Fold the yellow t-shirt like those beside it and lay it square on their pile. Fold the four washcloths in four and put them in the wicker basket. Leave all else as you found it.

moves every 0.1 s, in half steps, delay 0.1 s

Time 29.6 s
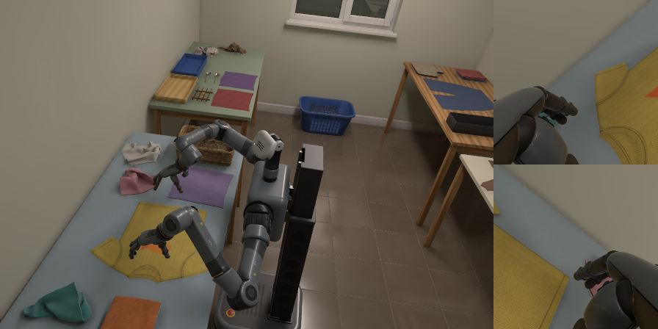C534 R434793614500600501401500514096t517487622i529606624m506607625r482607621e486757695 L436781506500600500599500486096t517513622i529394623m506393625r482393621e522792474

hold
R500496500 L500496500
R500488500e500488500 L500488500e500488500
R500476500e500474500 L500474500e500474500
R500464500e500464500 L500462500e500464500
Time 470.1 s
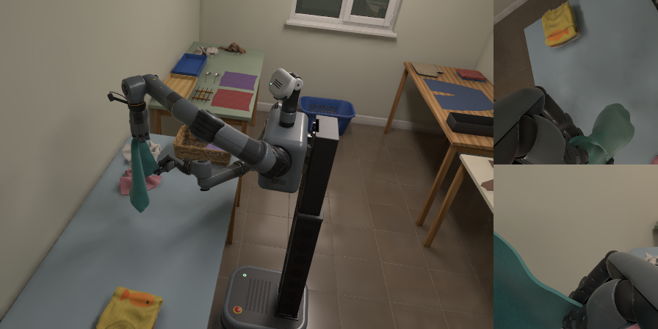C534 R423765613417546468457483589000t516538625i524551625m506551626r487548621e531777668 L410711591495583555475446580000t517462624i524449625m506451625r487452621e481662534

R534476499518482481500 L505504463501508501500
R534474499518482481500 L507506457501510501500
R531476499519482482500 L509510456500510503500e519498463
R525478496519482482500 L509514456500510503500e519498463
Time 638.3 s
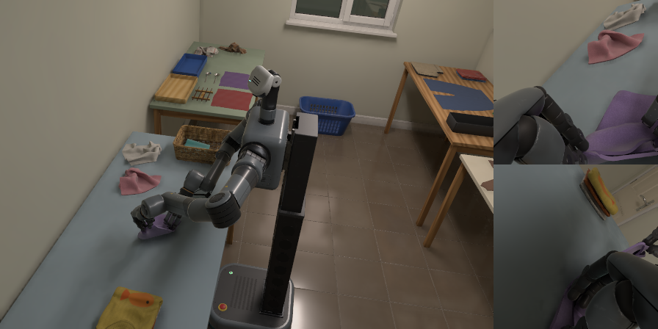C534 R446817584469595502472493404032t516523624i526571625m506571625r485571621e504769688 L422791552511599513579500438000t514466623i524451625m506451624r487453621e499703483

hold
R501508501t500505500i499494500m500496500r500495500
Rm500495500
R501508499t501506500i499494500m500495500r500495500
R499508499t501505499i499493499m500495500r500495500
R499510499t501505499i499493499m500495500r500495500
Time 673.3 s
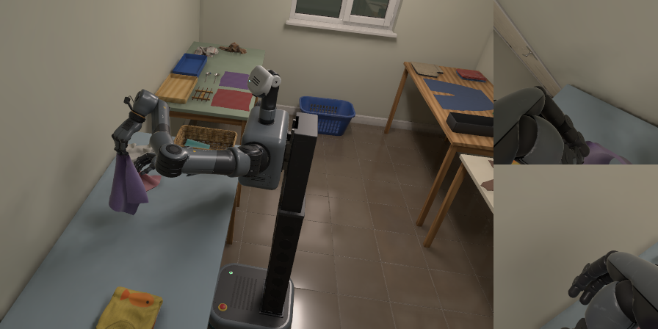C534 R399772619438542433427500568035t518524623i526573624m506576624r485577621e521779676 L393723585485598508547500588000t512460622i523458622m506446627r487453621e454689523

R453510491504470496500m500501500
R453512480504470496500
R455516466503472497500
R459518456503476500500
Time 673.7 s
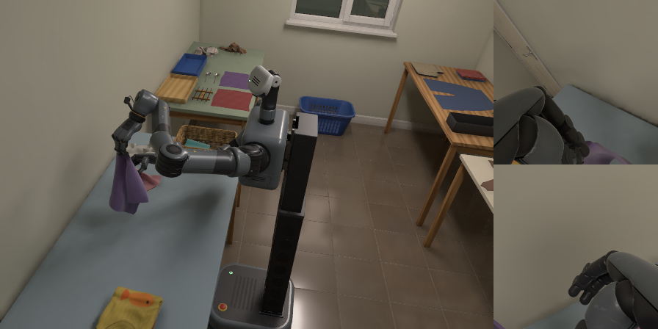C534 R389775614455545423414500550044t517517623i526576625m506577624r485577621e508773683 L393723585485598508547500588000t512460622i523458622m506446627r487453621e454689523

R463518449503478500500
R470514450503480497500e446472496
R478512460503486497500e456476497
R488508478501492499500
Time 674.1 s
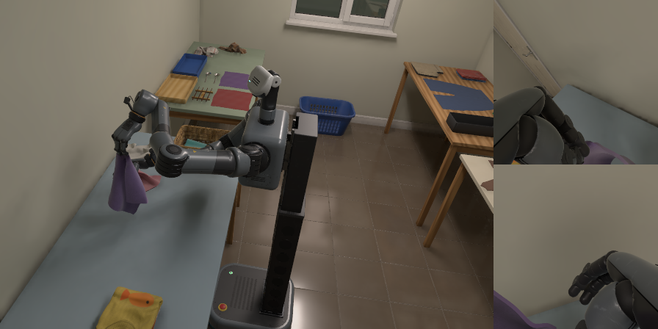C534 R383778603467547418407500538044t517517623i526576625m506577624r485577621e497767682 L393723584485598508547500588000t512460622i523458622m506446627r487453621e454689523

R497504492
R501500499
hold
hold
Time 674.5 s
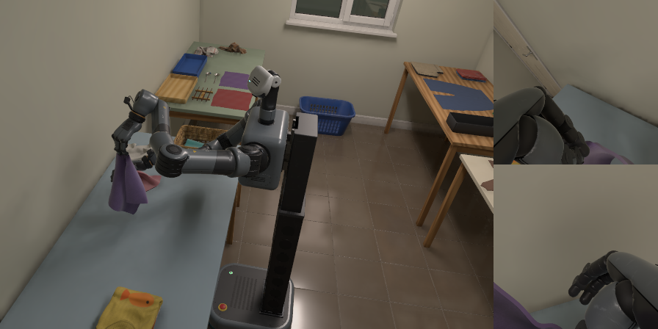C534 R383779602468547418407500537044t517517623i526576625m506577624r485577621e496767682 L393723585485598508547500588000t512460622i523458622m506446627r487453621e454689523

hold
hold
hold
hold
hold
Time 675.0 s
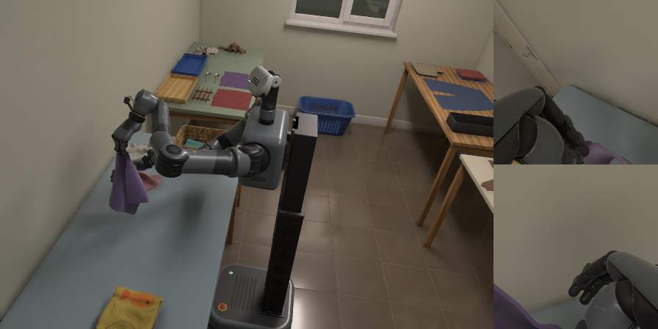C534 R383779602468547418407500537044t517517623i526576625m506577624r485577621e496767682 L393723585485599508547500588000t512460622i523458622m506446627r487453621e454689523

hold
hold
hold
hold
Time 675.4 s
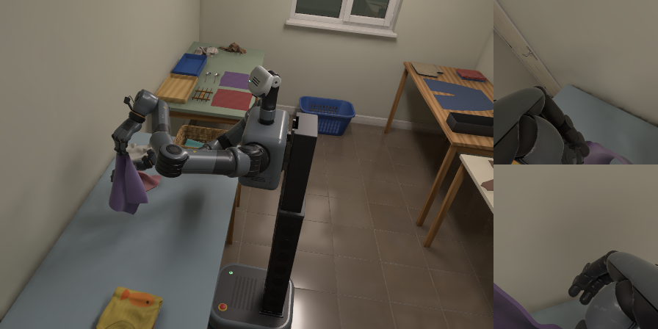C534 R383779602468547418407500537044t517517623i526576625m506577624r485577621e496767682 L393723585485599508547500588000t512460622i523458622m506446627r487453621e454689523

hold
hold
hold
Rt500501500r500499500
R500502492r500497500
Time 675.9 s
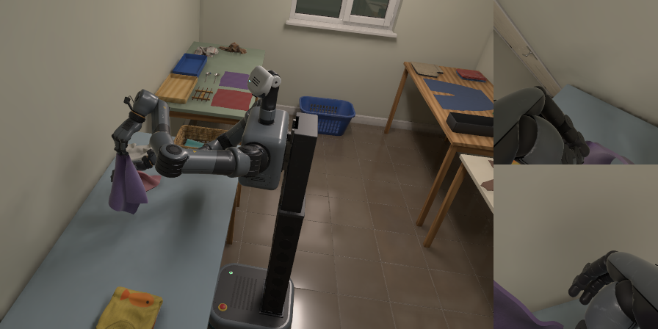C534 R383779602468547418407500537044t517517623i526576625m506577624r485577621e496767682 L393723585485599508547500588000t512460622i523458622m506446627r487453621e454689523

R498506482t500507500i500497500m500499500
R496508475t500502500i500498500
R496510472t500504500i500498500m500499500
R496510472t500511498i499493499m500496500
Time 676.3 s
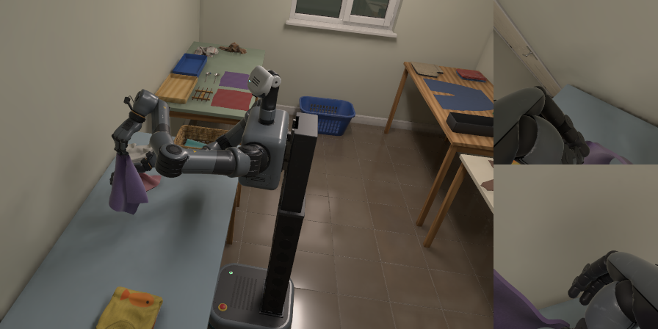C534 R382780597468547418407500537038t517521623i526574624m506576624r485574621e495768677 L393723585485599508547500588000t512460622i523458622m506446627r487453621e454689523

R496510472500500503500t500499500i500499500m500500501
R496508475m500498501
R498508479500500500500m500499500
hold
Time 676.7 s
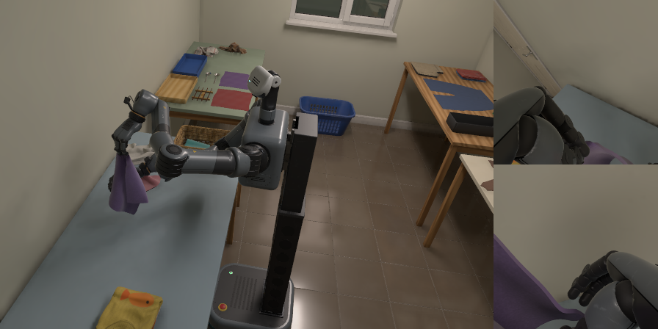C534 R381782592468547418407499536036t517521623i526573624m506574625r485574621e495768672 L393723585485599508547500588000t512460622i523458622m506446627r487453621e454689523

R501500496
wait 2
Rt500505500i500496500m500495500r501494499
hold
Ri500496500m500495500r500494500
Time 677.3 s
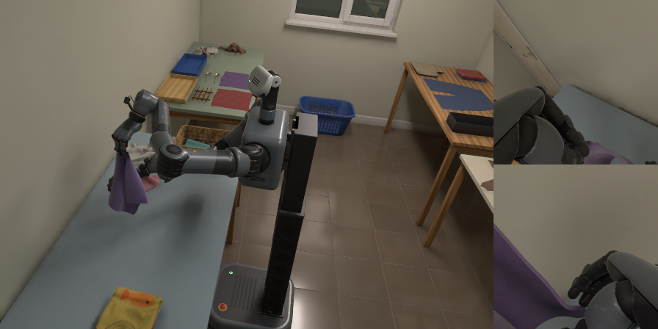C534 R381782592468547418407500536032t517522623i526571624m506571625r485571621e495769671 L393723585485599508547500588000t512460622i523458622m506446627r487453621e454689523

Rt500503500i500496500m500495500r500496500
Rt500503500i500496500m500495500r500495500
Ri500496500m500495500r500495500
Rt500503500i500496500m500495500r500495500
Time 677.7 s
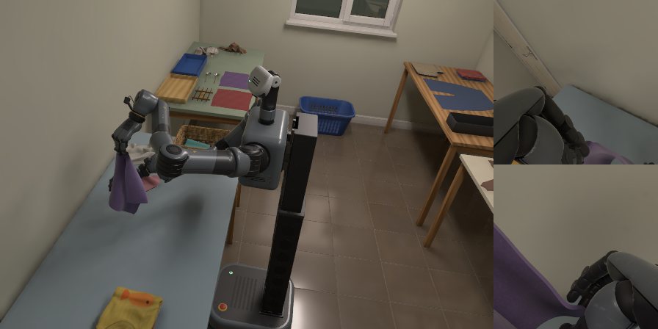C534 R381782592468547418407500536023t517526623i525566624m506565625r486565621e495769671 L393723585485599508547500588000t512460622i523458622m506446627r487453621e454689523

Rt500503500i500496500m500495500r500495500
Rt500503500i500496500m500495500r500495500
Rt500504500i500496500m500495500r500495500
Rt499504500i500495500m500495500r500495500
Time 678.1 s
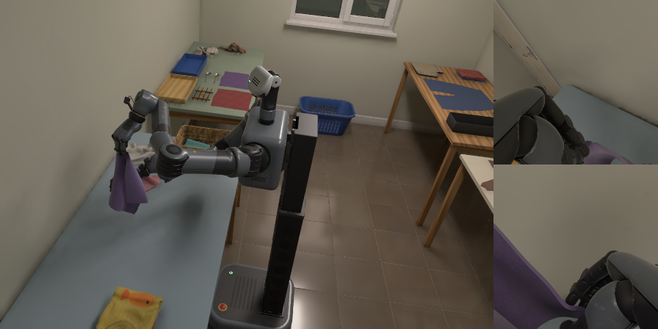C534 R381782592468547418407500536014t517530623i525561625m506558625r486559621e495769671 L393723585485599508547500588000t512460622i523458622m506446627r487453621e454689523

Rt499504500i500495500m500495500r500495500
Rt500504500i500495500m500495500r500495500
Rt500504500i500495500
Rt500504500i500495500m500496500r500497500
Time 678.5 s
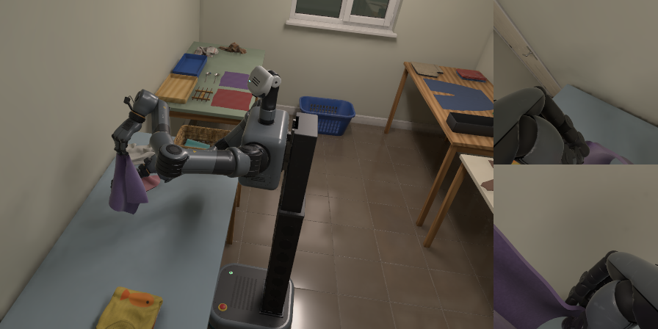C534 R381782592468547418407500536003t517535623i524555625m506552625r487552621e495769671 L393723585485599508547500588000t512460622i523458622m506446627r487453621e454689523

Rt500504500i499495500m500495500r500495500
Rt500505500i499494499
Rt500506499
Rt501507498i500494498m500497498
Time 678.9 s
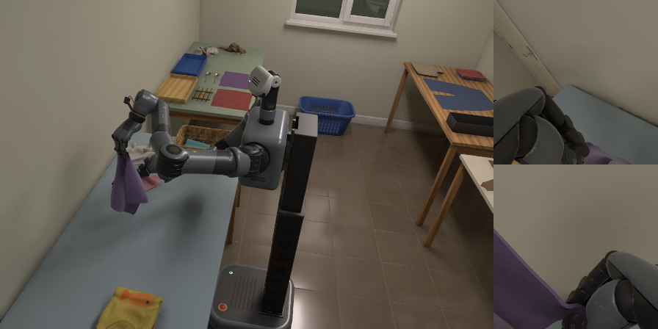C534 R381782592468547418407500536000t517535624i524552626m506549626r487548621e495769671 L393723585485599508547500588000t512460622i523458622m506446627r487453621e454689523

Rt502519493i499488495m500494496
Rt503529488i499482492m500491495
Rt504531485i498480491m500491495
Rt504530486
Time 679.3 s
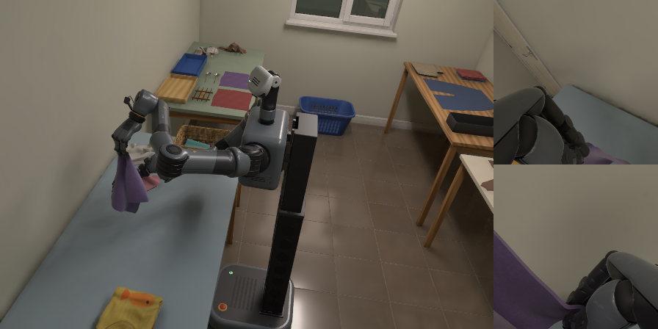C534 R381782592468547418407500536000t516539623i524552625m506544623r487547621e495769671 L393723585485599508547500588000t512460622i523458622m506446627r487453621e454689523

hold
hold
hold
hold
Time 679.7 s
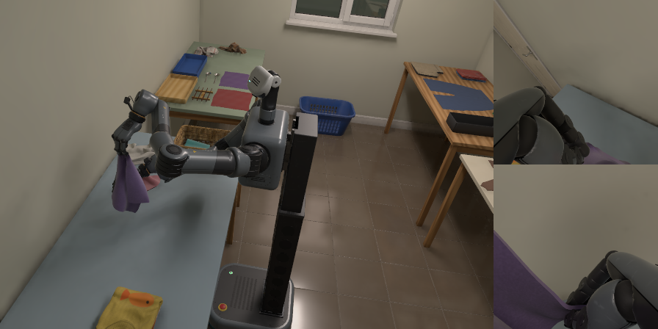C534 R381782592468547418407500536000t516540623i524552625m506543622r487547621e495769671 L393723585485599508547500588000t512460622i523458622m506446627r487453621e454689523

hold
hold
hold
hold
